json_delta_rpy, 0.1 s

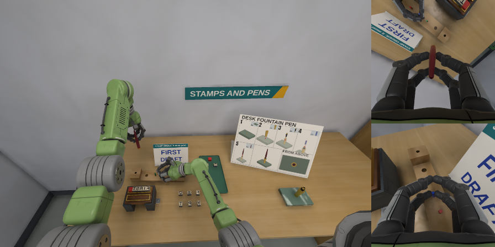R 594 50 55, 38 73 -57, 88 -47 0, 0, tips 18 -6 146, 18 7 146, -18 9 146, -18 -10 146. L 669 152 262, 0 0 -100, -43 90 0, 8, tips 18 11 146, 18 -14 146, -18 -6 146, -18 4 146. Base. Camera 118 -12 803, 75 -11 -66, -15 -99 0

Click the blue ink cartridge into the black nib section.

{"right": {"rotation": {"roll": 0.0, "pitch": 0.0, "yaw": -0.4}}, "left": {"grip": 0.00}}
